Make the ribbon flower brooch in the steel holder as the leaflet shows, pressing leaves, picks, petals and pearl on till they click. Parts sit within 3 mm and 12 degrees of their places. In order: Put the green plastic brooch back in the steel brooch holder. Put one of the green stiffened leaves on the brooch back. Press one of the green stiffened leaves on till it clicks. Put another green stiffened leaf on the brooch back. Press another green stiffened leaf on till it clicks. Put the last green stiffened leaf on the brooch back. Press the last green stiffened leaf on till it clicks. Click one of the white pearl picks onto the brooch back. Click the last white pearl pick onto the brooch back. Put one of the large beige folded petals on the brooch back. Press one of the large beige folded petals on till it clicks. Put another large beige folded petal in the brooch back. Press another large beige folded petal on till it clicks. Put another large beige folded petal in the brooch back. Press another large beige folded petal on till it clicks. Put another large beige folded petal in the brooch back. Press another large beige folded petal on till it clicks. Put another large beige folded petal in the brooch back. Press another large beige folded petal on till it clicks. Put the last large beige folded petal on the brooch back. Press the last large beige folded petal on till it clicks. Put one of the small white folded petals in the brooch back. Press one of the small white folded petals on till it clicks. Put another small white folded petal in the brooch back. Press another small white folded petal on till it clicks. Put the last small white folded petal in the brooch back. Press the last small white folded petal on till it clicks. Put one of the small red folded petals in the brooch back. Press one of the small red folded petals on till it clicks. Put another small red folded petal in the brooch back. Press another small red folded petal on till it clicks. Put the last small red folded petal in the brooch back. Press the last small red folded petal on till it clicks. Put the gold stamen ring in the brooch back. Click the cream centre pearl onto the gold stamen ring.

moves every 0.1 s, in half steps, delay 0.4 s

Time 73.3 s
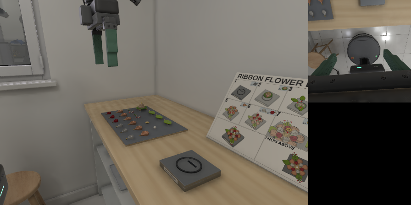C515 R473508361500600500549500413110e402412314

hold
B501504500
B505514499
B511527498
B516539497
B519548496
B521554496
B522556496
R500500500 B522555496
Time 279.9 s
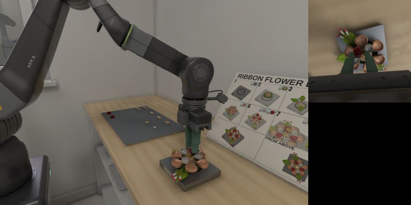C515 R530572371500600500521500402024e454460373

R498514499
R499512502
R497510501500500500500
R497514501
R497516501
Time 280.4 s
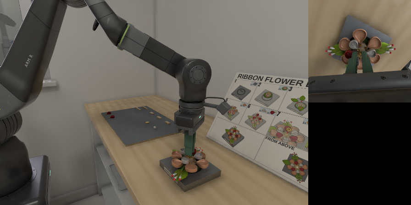C515 R527574368500600500448500415010e453459372

hold
hold
R497492501499500502520
R494472503
R485466519500496500500
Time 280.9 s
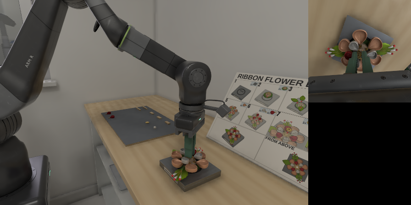C515 R528575368501600500448501415010e454460372

R468474540500494500500
R449486570500490500500
R433494593500486500500
R426498603500482500500
R423500603500480500500
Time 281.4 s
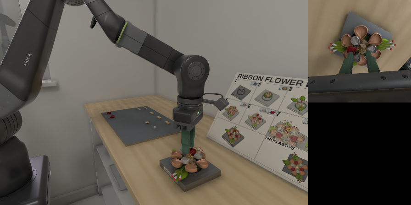C515 R526570371500600501449501414030e451458372

R422500605500476500500
R424498606500470500500
R425498604502468501500
R425498604502470501500
R423500603502470501500
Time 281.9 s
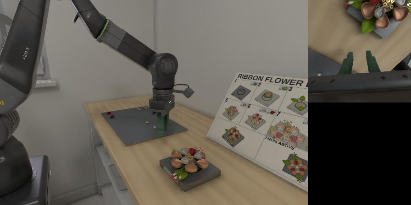C515 R507569396501600500463500407030e438452381

R425498604502468501500
R425498604502468501500
R425498604502468501500
R425500604502470501500
R425500604500470500500
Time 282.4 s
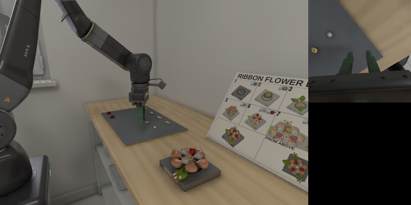C515 R487569425501600500491500400030e426449391

R425498604500472500500
R426498605501476503500
R426500605502480501500
R429506600502484501500
R443524580502488501500
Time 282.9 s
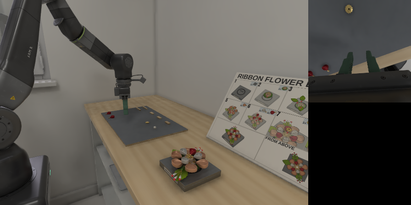C515 R466569453501600500520499402030e417450402

R461542556502494501500
R480542528
R493532508502498501500
R500518500
R501506498
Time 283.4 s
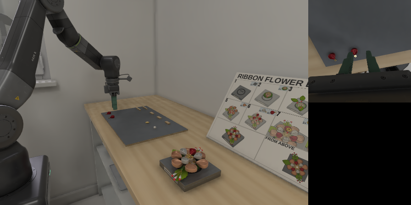C515 R448573478501600499534499406030e410455416

hold
hold
hold
hold
R500498496
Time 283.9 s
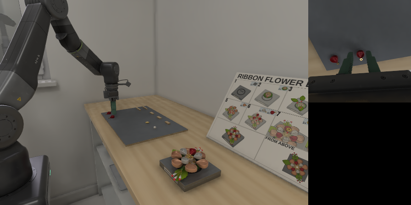C515 R446579481500600500535500406030e410459422

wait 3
R499512497500498500500
R499524497
R498524499500498500500
R498516499
R499508497
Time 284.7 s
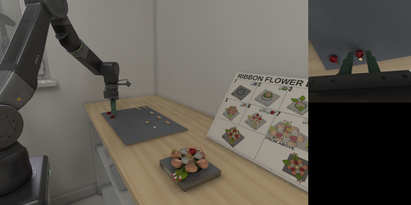C515 R447579481500600500535500406030e410459421

R499504497
hold
R499498497500500500497
hold
R501498498
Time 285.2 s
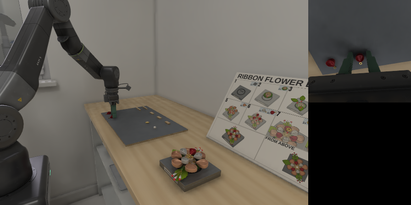C515 R446585481500600500537500407030e411461424

hold
R499498497500500500497
hold
R498498499502500501497
hold
R501498498501500498497
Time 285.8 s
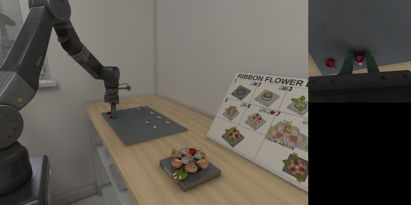C515 R446585481500600500537500407027e411461424

hold
R499498497500500500500
hold
R499496497
R499488497
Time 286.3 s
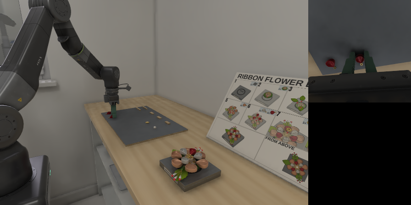C515 R446585481500600500537500407020e411461424

R499478497
R499470497
R499474497
hold
hold
hold
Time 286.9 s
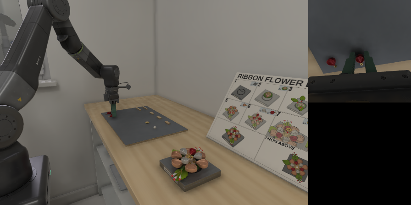C515 R446582481500600500537500407020e410460423

R510474483500504500500
R523452463500508500500
R542448434500516500500
R559458412500524500500
R569476399500532500500
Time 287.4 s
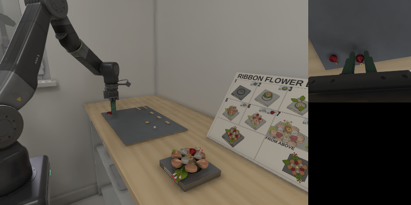C515 R446579481500600500537500407020e410459421

R569492394500538500500
R569498394498540499500
R572498394498542499500
R572500394500544500500
R572500394500544500500
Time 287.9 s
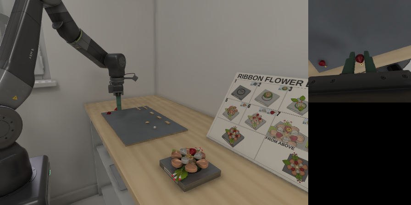C515 R459569462500600501519501402020e413451407

R572498394498544499500
R572500394498544499500
R572500394498542499500
R571500395498542499500
R571500395498544499500
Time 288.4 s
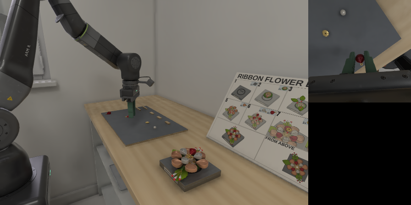C515 R479569434499600501479501402020e421449395

R572500394498544499500
R574498395498544499500
R572498394498544499500
R571500395498542499500
R571500395498540499500
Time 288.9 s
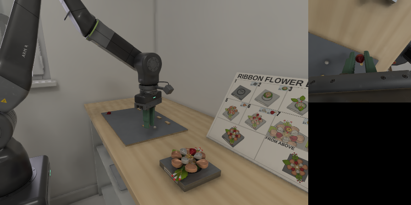C515 R499569406499600501442500419020e431450385

R570500397498536499500
R567500402499530497500
R553502422498522499500
R536506445498514499500
R518516473
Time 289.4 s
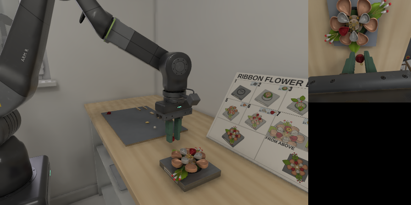C515 R519569377499600500415500448020e445454375

R504522493
R499514502
hold
R497498501
hold
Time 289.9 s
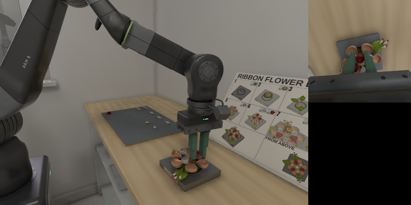C515 R531571359500600500407500464020e455460367

hold
hold
R496498502
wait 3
R499502502
R498504503500498500500
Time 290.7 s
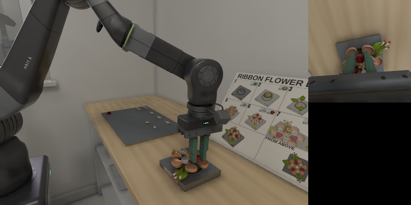C515 R531573359500600500407500464020e455461368

R496506502
R497504501
R498504499
R498504499
R497502501
hold
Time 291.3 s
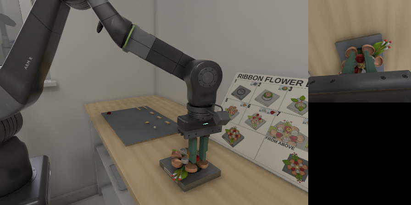C515 R531574359500600500407500463020e456461368

hold
R497498501500500500504
hold
R497492501
R497482501
R495480504500476500500
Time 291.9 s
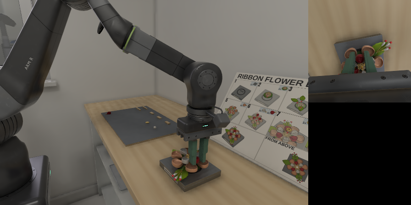C515 R531575359500600500407500463020e456461368

R493490512500434500500
R490498517500406500486
R489498519500398500500
R490498517500396500500
R490498517500396500500
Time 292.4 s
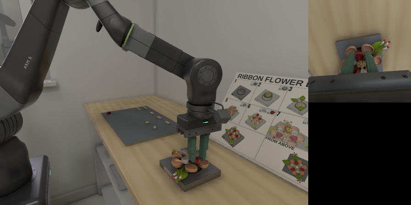C515 R531572359500600500410500457024e455460368

R490500517500396500500
R489498519500396500500
R492504514500420500500
R494512506500462500500
R497516501500490500500
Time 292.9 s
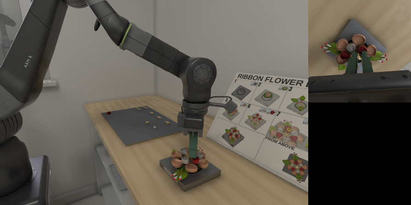C515 R529572364500600500482500402010e453459370

R497510501
R497510501
R497516501
R497516501
hold
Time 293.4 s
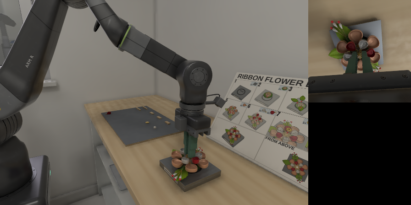C515 R527574367500600500537500407010e454460371

hold
R497492501502500501520
R495472504
R484464521
R467474546
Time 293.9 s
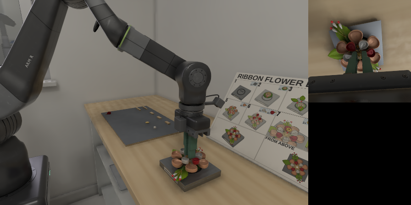C515 R527575367501600499538499407010e454460372

R446488575
R431496597500498500500
R425498607
R424498609502496501500
R424498609502496501500
